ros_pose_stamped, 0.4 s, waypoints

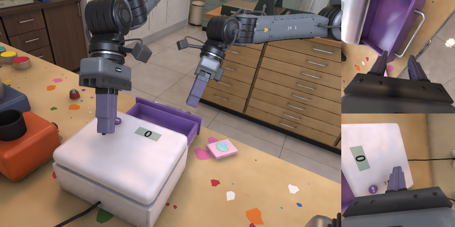R 718 -19 151, 50 34 -80, 85 -1 53, 0. L 441 35 83, 54 -5 -84, -79 -38 -49, 53. Camera 966 250 454, -71 -38 -60, -52 85 7
right_pose: {position: {x: 0.7181, y: -0.0194, z: 0.1511}, orientation: {x: 0.640, y: 0.700, z: 0.308, w: 0.074}}
right_gripper: {position: 0.0000}
left_pose: {position: {x: 0.4412, y: 0.0345, z: 0.0828}, orientation: {x: -0.792, y: 0.541, z: -0.248, w: 0.138}}
left_gripper: {position: 0.0527}

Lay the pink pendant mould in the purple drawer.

right_pose: {position: {x: 0.7176, y: -0.0198, z: 0.1519}, orientation: {x: 0.641, y: 0.700, z: 0.308, w: 0.073}}
left_pose: {position: {x: 0.4650, y: 0.1088, z: 0.0830}, orientation: {x: -0.874, y: 0.404, z: -0.269, w: 0.014}}
left_gripper: {position: 0.0647}
